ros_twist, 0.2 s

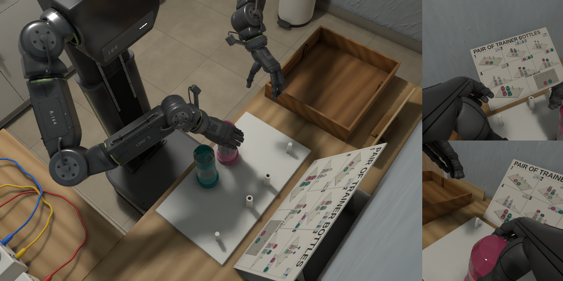R 468 11 154, -11 41 -91, 97 25 0, 74, tips 13 -4 105, 18 82 105, 3 83 105, -10 83 102, -24 83 89. L 484 152 220, 16 -46 -87, -99 -7 -14, 74, tips 13 4 104, 18 -82 105, 3 -82 105, -11 -82 102, -24 -83 89. Base. Camera 863 -430 1074, -38 36 -85, 76 65 -6

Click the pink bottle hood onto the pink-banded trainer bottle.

right_twist: {linear: {x: 0.001, y: -0.023, z: 0.101}, angular: {x: 0.00, y: 0.00, z: -0.04}}
right_gripper: {position: 0.081}
right_thumb: {thumb_x: -0.001, thumb_y: -0.021, thumb_z: -0.001}
right_index: {index_x: 0.000, index_y: 0.025, index_z: -0.002}
right_middle: {middle_x: 0.000, middle_y: 0.027, middle_z: 0.000}
right_ring: {ring_x: 0.000, ring_y: 0.032, ring_z: 0.000}
right_little: {little_x: -0.001, little_y: 0.020, little_z: -0.013}
left_twist: {linear: {x: 0.000, y: 0.000, z: 0.000}, angular: {x: 0.00, y: 0.00, z: 0.00}}
left_gripper: {position: 0.074}
left_thumb: {thumb_x: 0.000, thumb_y: 0.000, thumb_z: 0.000}
left_index: {index_x: 0.000, index_y: 0.000, index_z: 0.000}
left_middle: {middle_x: 0.000, middle_y: 0.000, middle_z: 0.000}
left_ring: {ring_x: 0.000, ring_y: 0.000, ring_z: 0.000}
left_little: {little_x: 0.000, little_y: 0.000, little_z: 0.000}
cmd_vel: {linear: {x: 0.000, y: 0.000}, angular: {z: 0.00}}
